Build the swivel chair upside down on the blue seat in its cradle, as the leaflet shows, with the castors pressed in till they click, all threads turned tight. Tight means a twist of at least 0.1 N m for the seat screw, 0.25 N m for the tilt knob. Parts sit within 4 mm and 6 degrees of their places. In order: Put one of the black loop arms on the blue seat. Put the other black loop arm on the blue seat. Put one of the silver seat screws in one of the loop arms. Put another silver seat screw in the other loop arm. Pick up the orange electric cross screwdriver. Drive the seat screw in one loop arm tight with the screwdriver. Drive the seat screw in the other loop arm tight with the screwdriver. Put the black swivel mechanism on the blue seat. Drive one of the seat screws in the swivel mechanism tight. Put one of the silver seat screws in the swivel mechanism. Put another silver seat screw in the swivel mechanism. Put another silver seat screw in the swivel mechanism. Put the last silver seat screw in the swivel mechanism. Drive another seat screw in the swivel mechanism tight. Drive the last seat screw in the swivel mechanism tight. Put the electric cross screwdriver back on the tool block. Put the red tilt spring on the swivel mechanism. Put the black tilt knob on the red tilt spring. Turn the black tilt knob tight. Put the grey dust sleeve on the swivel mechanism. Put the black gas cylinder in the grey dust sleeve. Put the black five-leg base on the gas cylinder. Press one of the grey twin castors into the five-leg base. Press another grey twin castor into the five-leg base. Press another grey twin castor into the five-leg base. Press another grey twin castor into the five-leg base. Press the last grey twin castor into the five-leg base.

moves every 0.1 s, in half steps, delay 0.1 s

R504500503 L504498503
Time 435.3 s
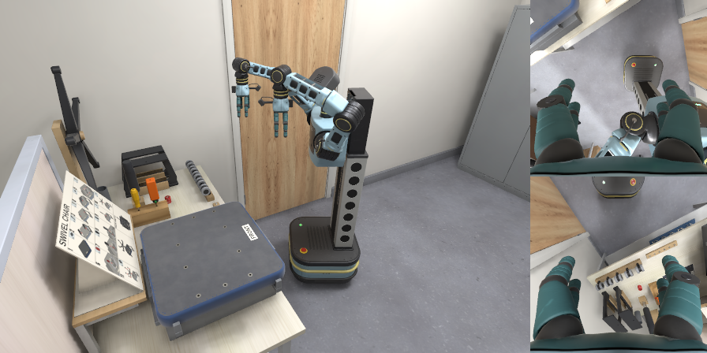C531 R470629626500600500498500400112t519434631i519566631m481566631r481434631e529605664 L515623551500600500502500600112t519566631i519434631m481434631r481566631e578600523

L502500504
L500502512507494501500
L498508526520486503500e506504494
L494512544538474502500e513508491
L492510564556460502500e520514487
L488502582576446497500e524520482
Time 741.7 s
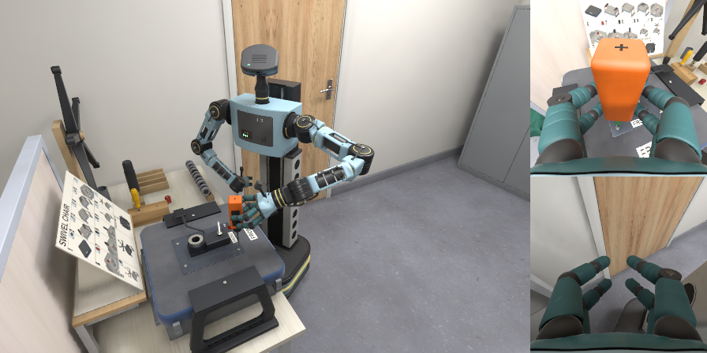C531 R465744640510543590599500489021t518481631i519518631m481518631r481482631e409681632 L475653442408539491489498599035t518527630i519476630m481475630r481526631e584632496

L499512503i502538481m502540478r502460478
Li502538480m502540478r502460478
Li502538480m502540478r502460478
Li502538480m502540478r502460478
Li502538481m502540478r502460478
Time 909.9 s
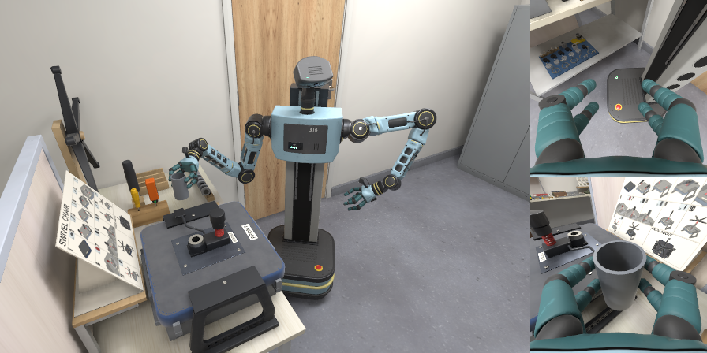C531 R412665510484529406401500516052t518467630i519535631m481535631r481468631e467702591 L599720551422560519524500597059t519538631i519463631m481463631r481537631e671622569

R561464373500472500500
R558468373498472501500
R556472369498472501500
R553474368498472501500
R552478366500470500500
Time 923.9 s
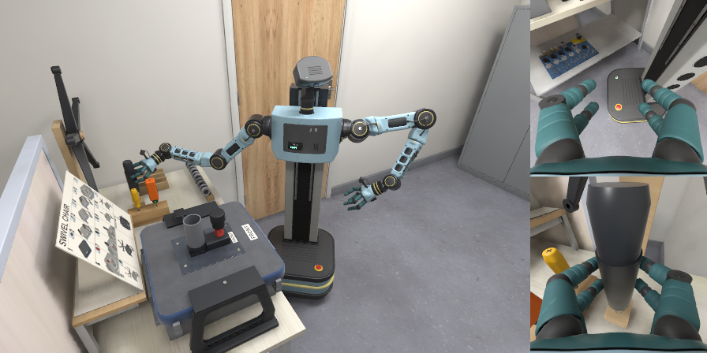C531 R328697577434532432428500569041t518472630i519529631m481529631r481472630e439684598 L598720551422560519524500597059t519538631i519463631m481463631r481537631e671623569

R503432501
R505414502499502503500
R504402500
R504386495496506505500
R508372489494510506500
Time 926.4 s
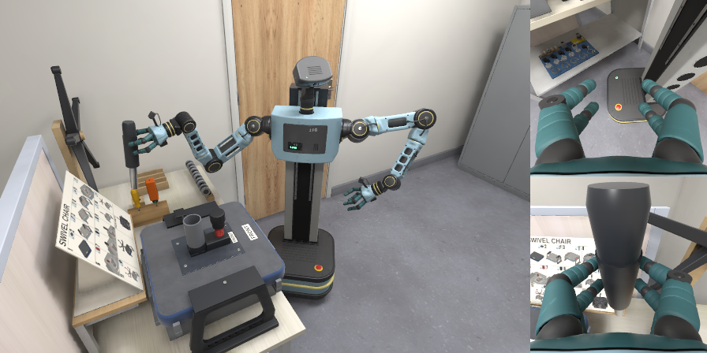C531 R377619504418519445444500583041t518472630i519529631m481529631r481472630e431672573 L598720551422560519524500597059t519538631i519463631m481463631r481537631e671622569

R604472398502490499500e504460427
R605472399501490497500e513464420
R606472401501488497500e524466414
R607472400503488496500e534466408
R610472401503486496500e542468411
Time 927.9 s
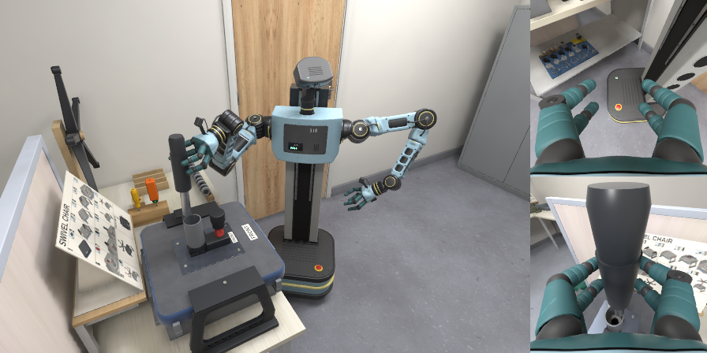C531 R439608447441531425421500562041t518472630i519529631m481529631r481472630e454652531 L599720551422560519524500597059t519538631i519463631m481463631r481537631e671622569

Re496498502
hold
hold
hold
hold
hold
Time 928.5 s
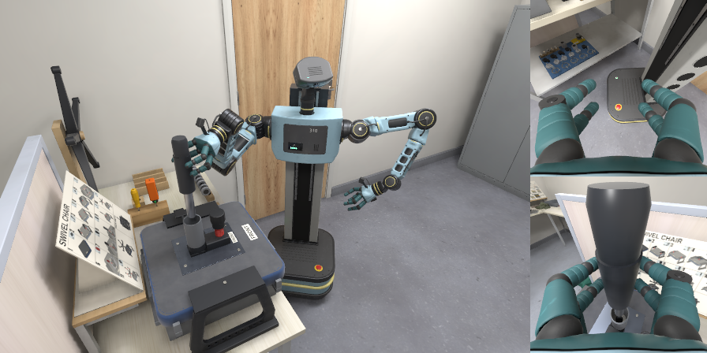C531 R439608447443532424420500560041t518472630i519529631m481529631r481472630e453651531 L598720551422560519524500597059t519538631i519463631m481463631r481537631e671622569

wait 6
R501494506
hold
hold
R501494506
hold
hold
R498504501500500500500
R495514496502500499500
R495526496504500498500
R497538499
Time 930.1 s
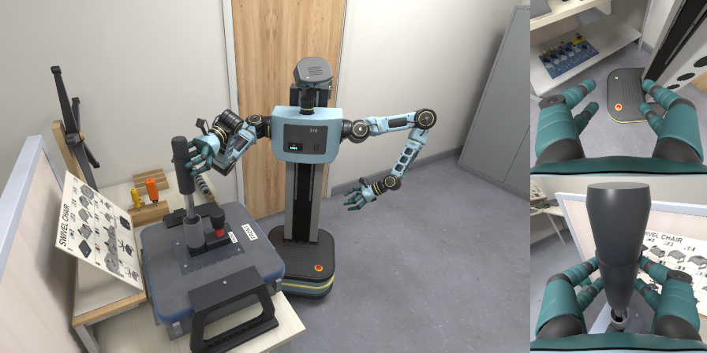C531 R439610446443533424420500560041t518472630i519529631m481529631r481472630e453653532 L599720551422560519524500597059t519538631i519463631m481463631r481537631e671622569

R499552503
R500564504
R500570504e490550528
R500572504e489546529
R502562504
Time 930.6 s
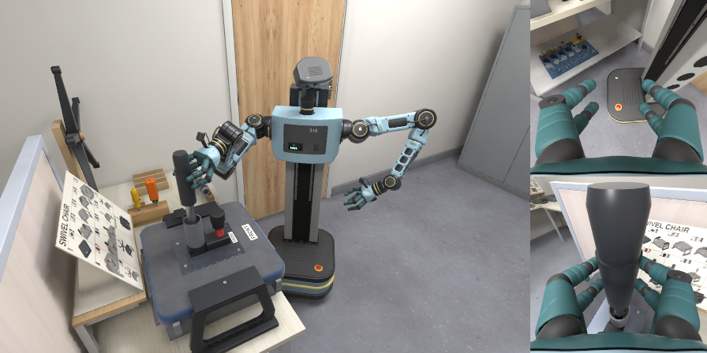C531 R439623446444534425420500560041t518472630i519529631m481529631r481472630e452662536 L599720551422560519524500597059t519538631i519463631m481463631r481537631e671622569

R502546504t501525492r499540481
R502526504
hold
hold
R501496506
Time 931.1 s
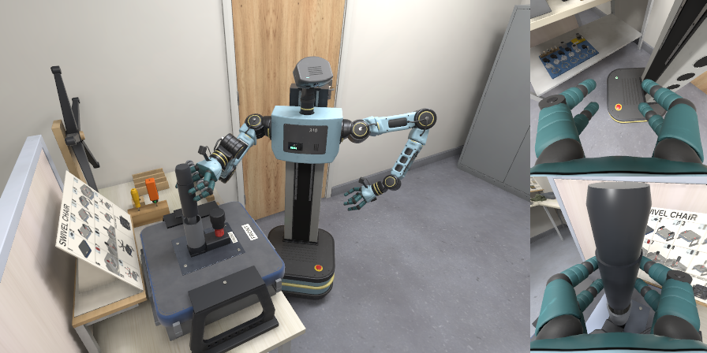C531 R439631446444534425420500560041t519472630i519529631m481529631r481472630e451666539 L598720551422560519524500597059t519538631i519463631m481463631r481537631e671622569

hold
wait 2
R500496504
R500500504
R500502504
R502504504
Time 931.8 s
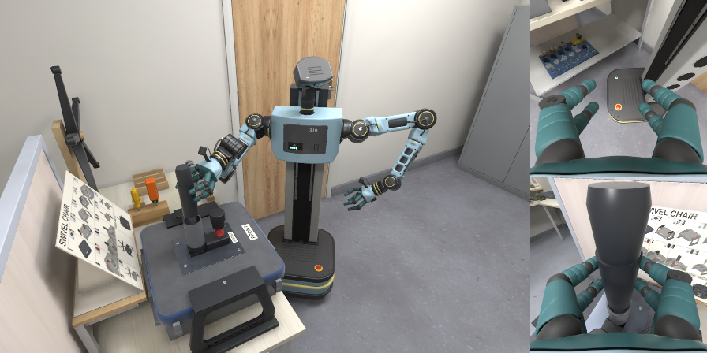C531 R439632446444534425420500560041t519472630i519529631m481529631r481472630e451666539 L598720551422560519524500597059t519538631i519463631m481463631r481537631e671622569

R502504504
R502504504
R500506504
R500506504
R500506504
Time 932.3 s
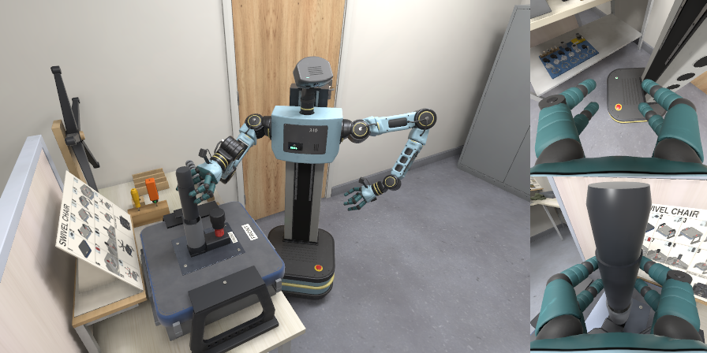C531 R439634446444534425420500560041t519472630i519529631m481529631r481472630e451667540 L598720551422560519524500597059t519538631i519463631m481463631r481537631e671622569

R500504504
hold
hold
R503496505
hold
hold
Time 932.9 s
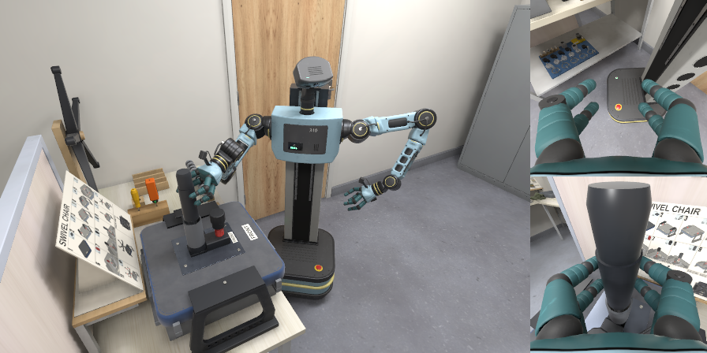C531 R439635446444534425420500560041t519472630i519529631m481529631r481472630e451668541 L598720551422560519524500597059t519538631i519463631m481463631r481537631e671622569

hold
R500504504
R500514504
R500522504
R500526504
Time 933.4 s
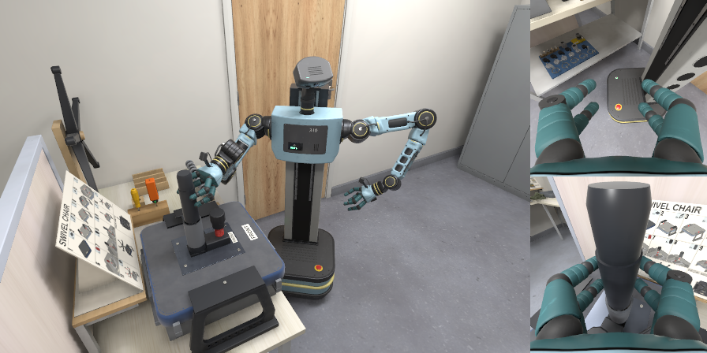C531 R439637446444534425420500560041t519472630i519529631m481529631r481472630e451670542 L598720551422560519524500597059t519538631i519463631m481463631r481537631e671622569

R500522504
R500518504
R500514504
R500512504
hold
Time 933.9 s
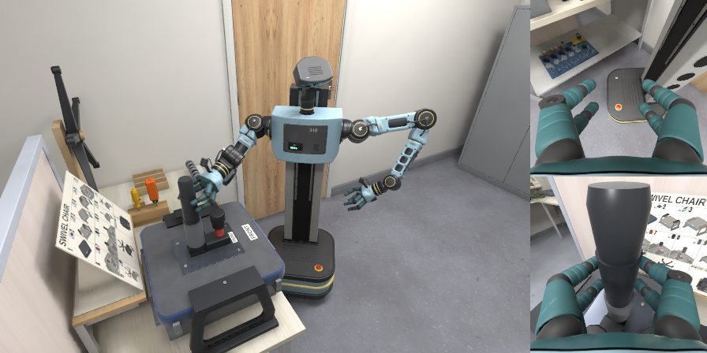C531 R439642446444534425420500560041t519472630i519529631m481529631r481472630e451672544 L598720551422560519524500597059t519538631i519463631m481463631r481537631e671622569

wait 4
R502498504t500513497i500478493m500477493r500522493
Rt499500500i500501500m500501500r500501500
Rt500498500i500502500m500502500r500498500
Rt500496500i500504500m500504500r500496500
Rt501490500i500509500m500509500r500490500
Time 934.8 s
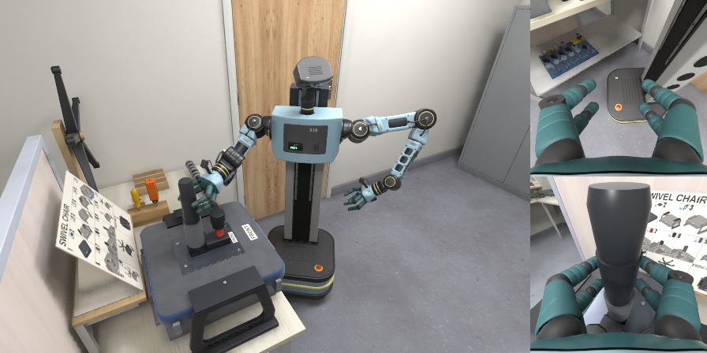C531 R439643446444533424420500560046t519470630i519532631m481532631r481469631e451673544 L599720551422560519524500597059t519538631i519463631m481463631r481537631e671622569

Rt500484500i500514500m500514500r500485500
Rt500489500i500511500m500511500r500489500
Rt500495500i500506500m500506500
Rt500500501r500498500
hold
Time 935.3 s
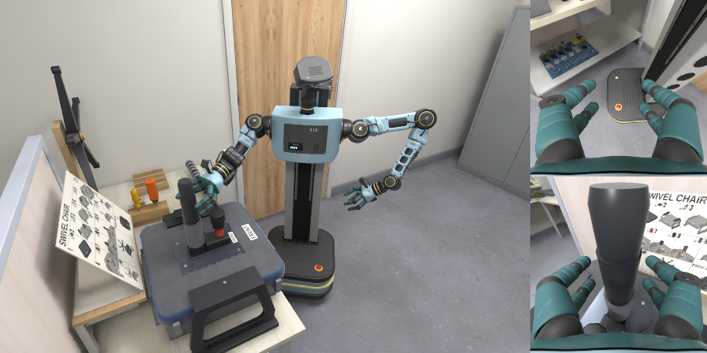C531 R439643446444534425420500560072t519456631i519544631m481544631r481456631e451673544 L599720551422560519524500597059t519538631i519463631m481463631r481537631e671622569

hold
hold
hold
hold
R496500502
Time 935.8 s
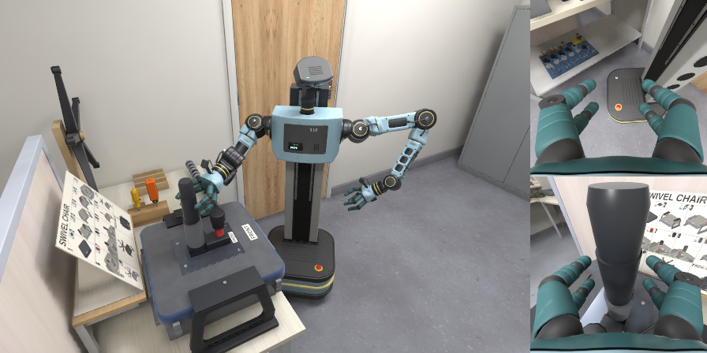C531 R439643446444534425420500560072t519456631i519544631m481544631r481456631e451673544 L599720551422560519524500597059t519538631i519463631m481463631r481537631e671622569

hold
hold
hold
hold
R510488515e494496501
R521476530
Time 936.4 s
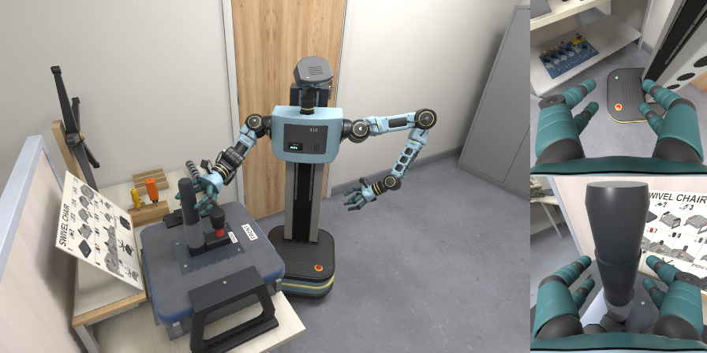C531 R439643446444534425420500560072t519456631i519544631m481544631r481456631e451673544 L599720551422560519524500597059t519538631i519463631m481463631r481537631e671622569

R532466546
R536460553
R530464559499502503500
R516468562497502504500
R487480571496504505500
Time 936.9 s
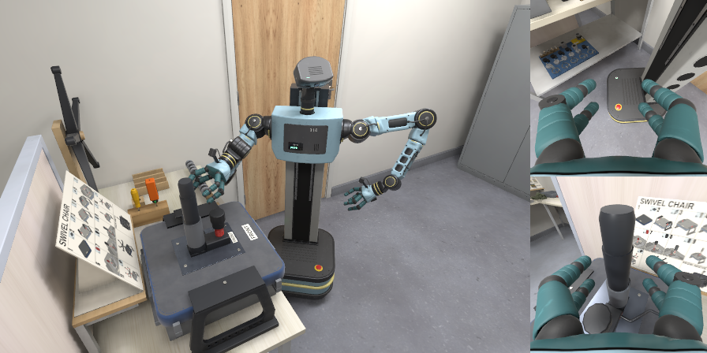C531 R445635458443532424420499560072t519456631i519544631m481544631r481456631e450673545 L599720551422560519524500597059t519538631i519463631m481463631r481537631e671622569

R459490579493504504500e461516553
R443500579495504503500e454518566
R440504574496504505500e455516568
R449504557497504504500e467512557
R461502542
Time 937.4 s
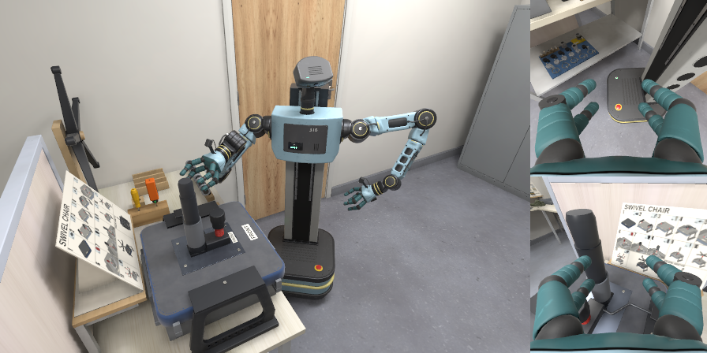C531 R435635472441528425421499562072t519456631i519544631m481544631r481456631e442676557 L599720551422560519524500597059t519538631i519463631m481463631r481537631e671623569

R477502524
hold
R497500506
hold
hold
hold
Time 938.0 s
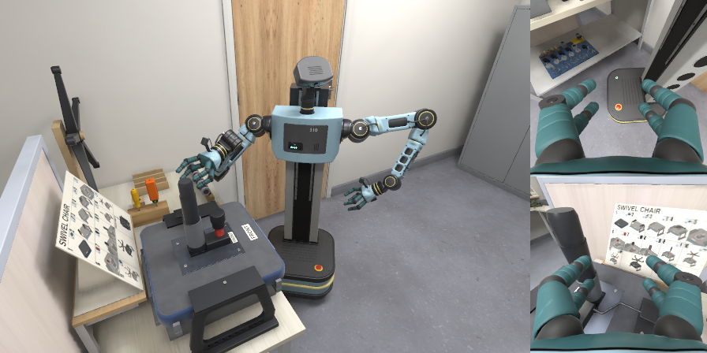C531 R433635474440528425422499562072t519456631i519544631m481544631r481456631e441677560 L599720551422560519524500597059t519538631i519463631m481463631r481537631e671622569

Rt500499500
Rt500491500i500508500m500508500r500492500
Rt500474497i500526497m500526497r500474497
Rt500460488i500539490m500539489r500459489
Rt500463484i500539484m500539484r500459483
Rt500474484i500529483m500529483r500471483
Rr500485489
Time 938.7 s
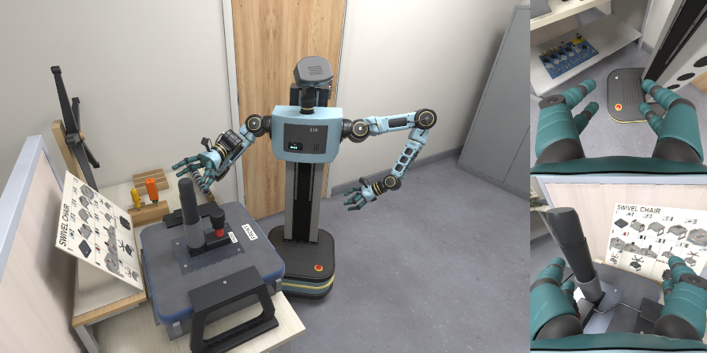C531 R433635474440528425422499562112t519411617i519586619m481587619r481412618e441677560 L599720551422560519524500597059t519538631i519463631m481463631r481537631e671622569

Rm500508494
hold
B501499499
B508495490
B520487474
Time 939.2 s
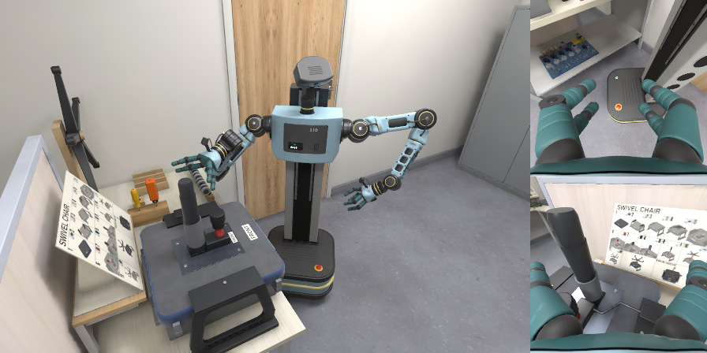C531 R433635474440527425422499563112t519406613i519591615m481594613r481406613e440677560 L598720551422560519524500597059t519538631i519463631m481463631r481537631e669622566

B532479459
B539474452
B538474453
B530480462
R508492510498500501500 B517489478
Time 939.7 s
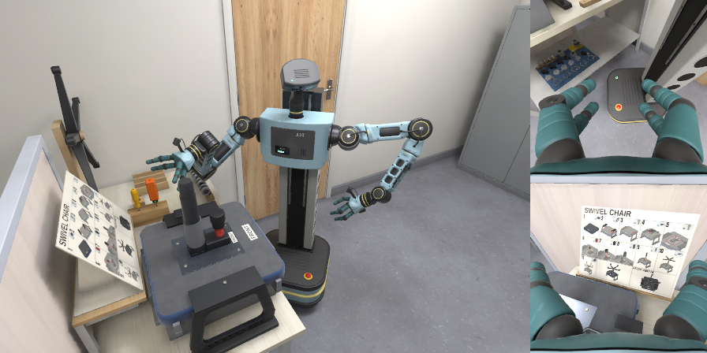C531 R399637477429528435432499574112t519406613i519591615m481595613r481406613e420677562 L575720528426560531538500592059t519538631i519463631m481463631r481537631e648622533

hold
hold
R505496502
hold
hold
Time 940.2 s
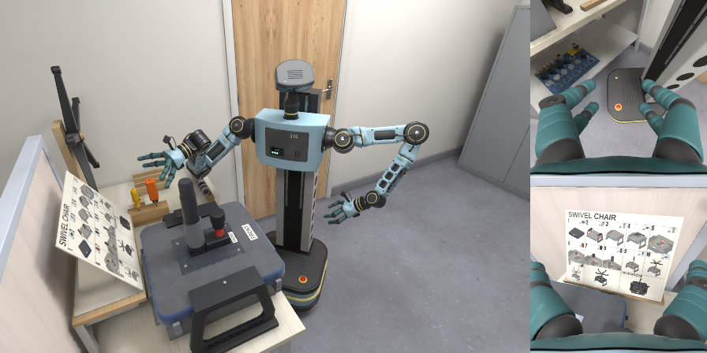C531 R396635480427527437434499575112t519406613i519591615m481595613r481406613e418677563 L573720526427560532541501591059t519538631i519463631m481463631r481537631e646622531

hold
hold
hold
hold
hold
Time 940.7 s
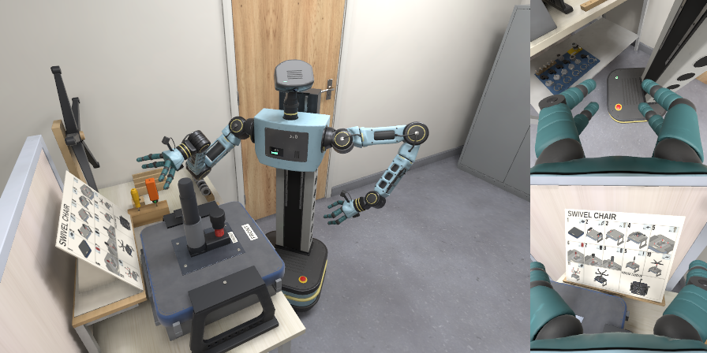C531 R395635480427527437434499575112t519406613i519591615m481595613r481406613e418677563 L572720526427560532541500591059t519538631i519463631m481463631r481537631e646622531

R486500517498502501500
R470502532
R450504555496504505500
R432506571494506506500
R417506586493510508500e494516597
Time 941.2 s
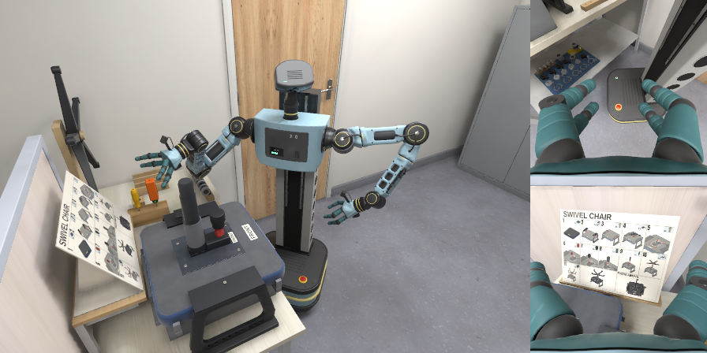C531 R390636485426525437435499576112t519406613i519591615m481595613r481406613e417679571 L572720526427560532541500591059t519538631i519463631m481463631r481537631e646622531

R409506596493510508500e501516602
R404506600494512510500e513520598
R404506603494512510500e525524587
R404508603494512510500e532526576
R404508603493512508500e536526565
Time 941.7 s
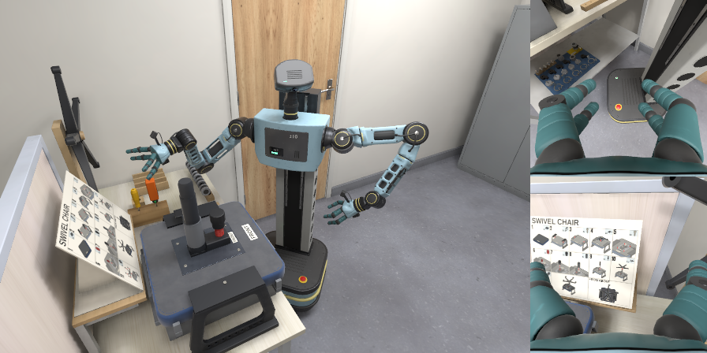C531 R371637504421518441440500580112t519406613i519591615m481595613r481406613e420684590 L572720526427560532541500591059t519538631i519463631m481463631r481537631e646622530

R402508604493512508500e535522556
R402506604493512508500e533518548
R400506605494512510500e528514542
R402506604494510510500e523508538
R402506604496510509500e516502534
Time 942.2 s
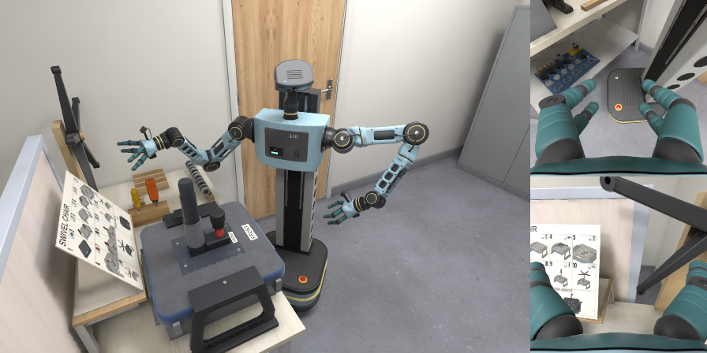C531 R349639527416510446446500584112t519406613i519591615m481595613r481406613e426687601 L572720526427560532541500591059t519538631i519463631m481463631r481537631e646623531

R402504604495510507500e510496531
R402504604495510507500e502490529
R403502601495510507500e496484530
R404502600495510507500
R405500598497508506500
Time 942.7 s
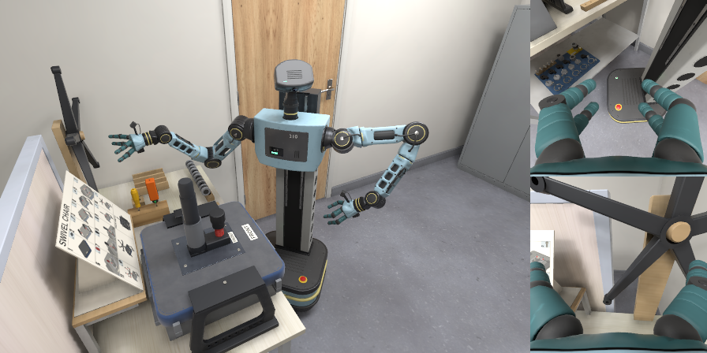C531 R330639545413504450450500587112t519406613i519591615m481595613r481406613e427684607 L572720526427560532541500591059t519538631i519463631m481463631r481537631e646623530

R412498589496508505500
R422496575497506504500
R438496554497506504500
R453496535e481476508
R471498518e489484504
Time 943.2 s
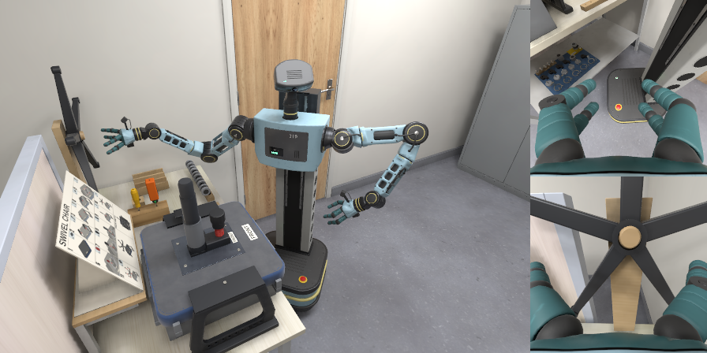C531 R314639561411500454454500589112t519406613i519591615m481595613r481406613e422679611 L572720526427560532541500591059t519538631i519463631m481463631r481537631e646623530

Re493490504
R496500502500502500500
hold
hold
hold
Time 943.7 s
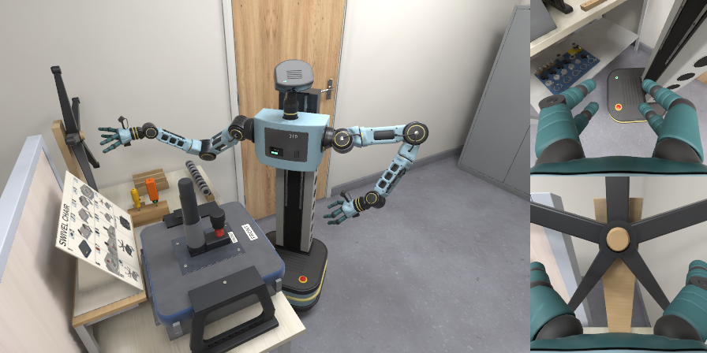C531 R311639563411500455455500589112t519406613i519591615m481595613r481406613e422677611 L572720526427560532541500591059t519538631i519463631m481463631r481537631e646622530

hold
R501498502
R497498499t500507505i500493504m500493505r500507505
R482498492t500513509i500487509m500486509r500513509
R464498481t500513508i500487508r500513508
R454498475t500512508i500489507m500488507r500512508
R453496476t500501500i500498500m500498501r500502501
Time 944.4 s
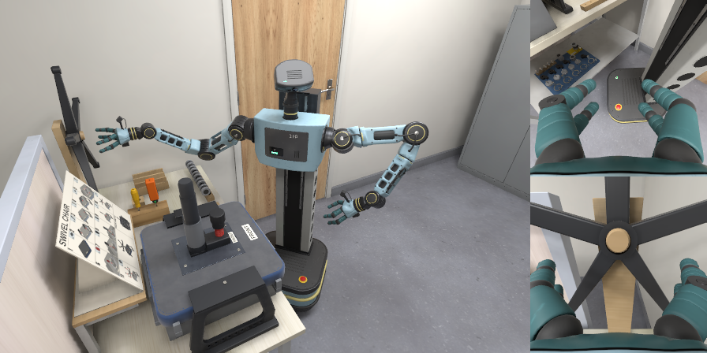C531 R306639560411500455455500589112t519420623i519579624m481581622r481418622e418675609 L572720526427560532541500591059t519538631i519463631m481463631r481537631e646622530

R456496478t500512505i500482507m500481508r500519508
R462498480t500505503i500493503m500494503r500508504
R468500483t500515507i500479508m500480508r500522509
R472498486t500498500i500506498m500504499r500496499
R475498488
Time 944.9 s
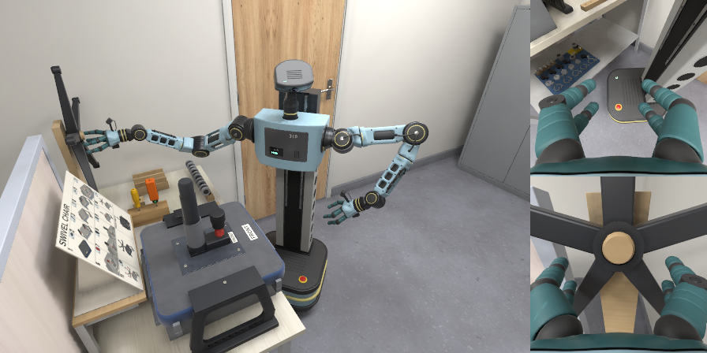C531 R299639556411500455455500589112t519432629i519564630m481567629r481434629e413668606 L572720526427560532541500591059t519538631i519463631m481463631r481537631e646623530

R479498491r500490496
hold
R495498498r500498499
hold
hold
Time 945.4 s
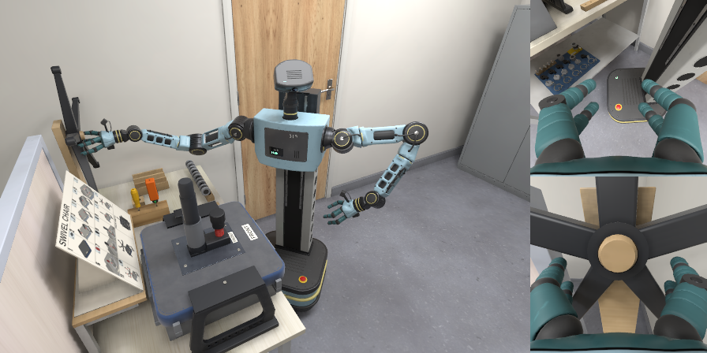C531 R295639555411500455455500589112t519426626i519575626m481575626r481425626e411666605 L572720526427560532541500591059t519538631i519463631m481463631r481537631e646623530

hold
hold
hold
R504498500
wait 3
Rt500505503i500496503m500496503r500506503
hold
Rt500505503i500495503m500495503r500505503
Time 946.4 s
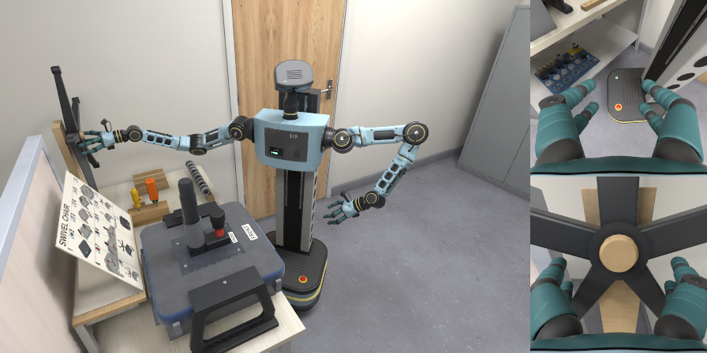C531 R295639555411500455455500589112t519429628i519573628m481573627r481428628e411666605 L572720526427560532541500591059t519538631i519463631m481463631r481537631e646622530

Rt500505502i500494503m500494503r500504502
Rt500505502i500494503m500494503r500503502
Ri500495502m500499501r500501501
R502498499t500507501i500495501r500499500
Ri500494500
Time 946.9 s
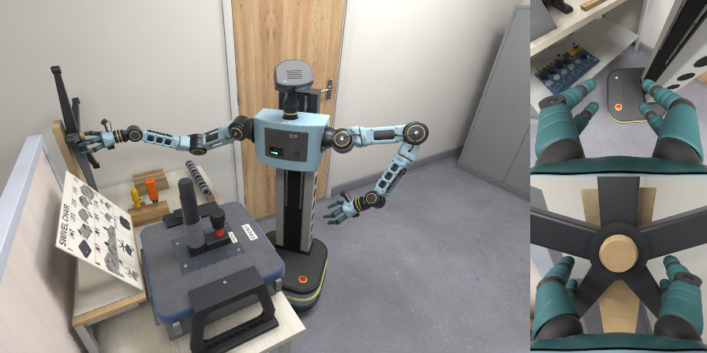C531 R295639555411500455455500589112t519436631i519565631m481570629r481430629e411666605 L572720526427560532541500591059t519538631i519463631m481463631r481537631e646622530

Rt500505500i500495500
Rt500505500i500495500m500499500
Rt500505500i500495500
Rt500505500i500495500
Rt500505500i500495500
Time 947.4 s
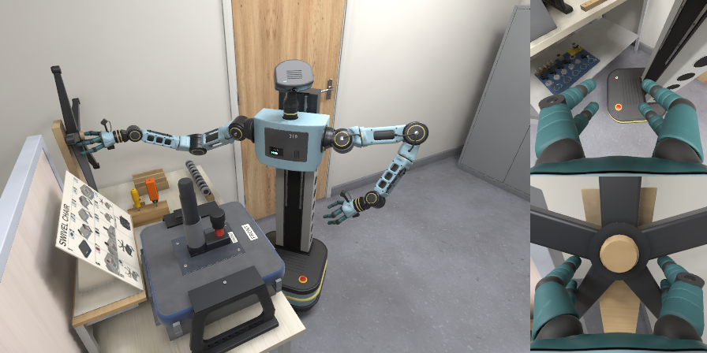C531 R295639554411500455455500589097t519444631i519558631m481570629r481429629e411666605 L572720526427560532541500591059t519538631i519463631m481463631r481537631e646622530

Rt500505500i500495500
Rt500505500i500495500
Rt500505500i500495500
Rt500505500i500495500
Rt500505500i500495500
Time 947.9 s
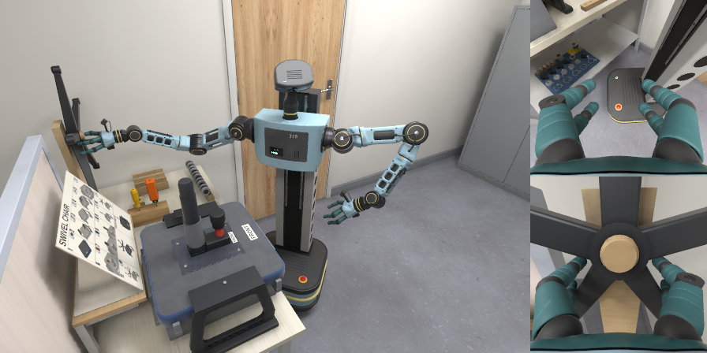C531 R295639554411500455455500589083t519452631i519551631m481570629r481429629e411666605 L572720526427560532541500591059t519538631i519463631m481463631r481537631e646622530

Rt500505500i500495500
Rt500505500i500495500
Rt500505500i500495500
Rt500505500i500495500
Rt500505500i500495500
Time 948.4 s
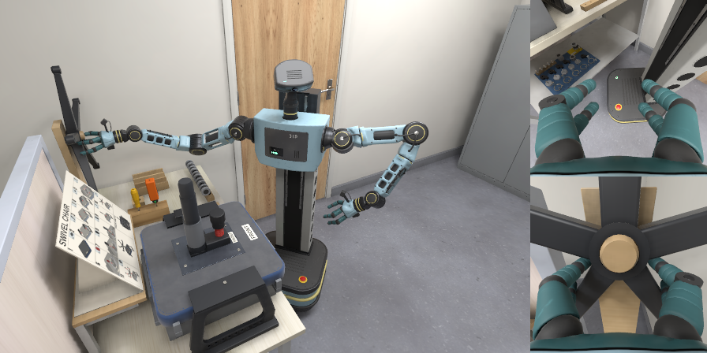C531 R295639554411500455455500589069t518459631i519545631m481570629r481429629e411666605 L572720526427560532541500591059t519538631i519463631m481463631r481537631e646622530

Rt499500500i500495500
Rt500499500i500494500
Rt500505499i500492500m500492503r500510503
Rt500519497i500474497m500472507r500530507
Rt500530493i500458490m500453506r500549506
Rt500532491i500454485m500446503r500553503
Rt500531492m500446503
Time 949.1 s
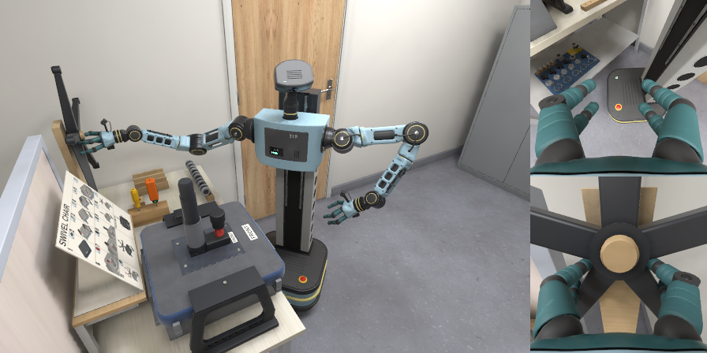C531 R295638554411501455455500589062t518463630i519541631m481567630r481435631e411666605 L572720526427560532541500591059t519538631i519463631m481463631r481537631e646622530

Ri500454485
hold
Ri500455486
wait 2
R501496502
R504494503m500448503r500549503
R510492506
R519492510
R526492513
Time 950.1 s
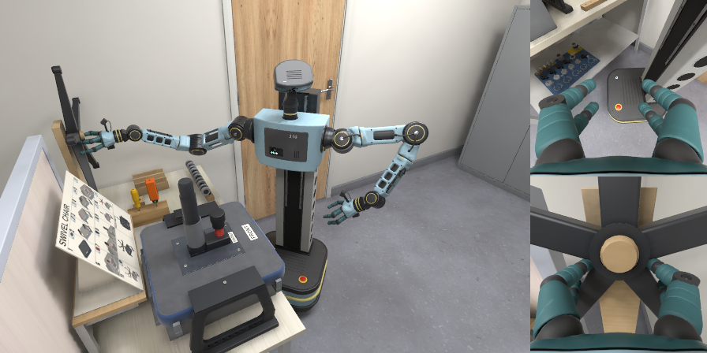C531 R296638555411501455455500589061t518463630i519540631m481567630r481435631e411667605 L572720526427560532541500591059t519538631i519463631m481463631r481537631e646622531

R531492515
R531492515
R532492517e518518515
R538492520
R547492524r500548503
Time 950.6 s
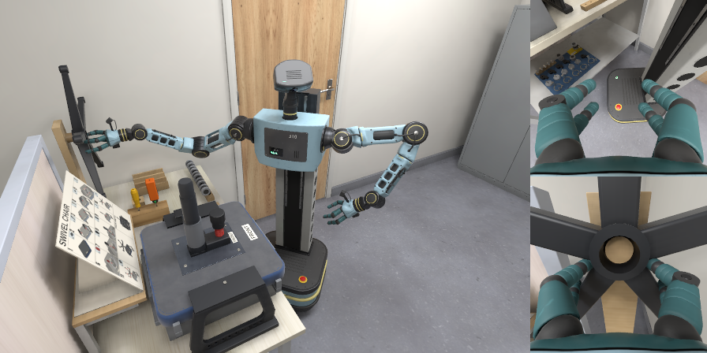C531 R303638558411501455455500589061t518463630i519540631m481567630r481436631e415671607 L572720526427560532541500591059t519538631i519463631m481463631r481537631e646622531

R554490528
R559490529
R559490529
R560490522502500499500
R560486497505498493500t501530493r499546503
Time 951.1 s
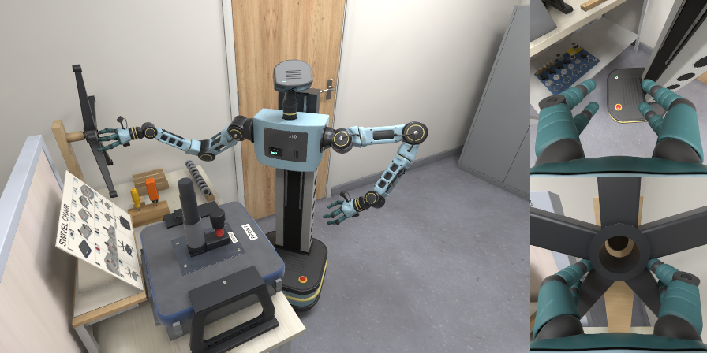C531 R314639564411502455455500589061t518463630i519540631m481567630r481436631e423679611 L571720526427560532541500591059t519538631i519463631m481463631r481537631e646622531

R561484466507498485500e504502503
R565484428510498481500e489492492
R572484399510498481500e477484483
R576482381510498481500e469480476
R577482378509498484500e463472475
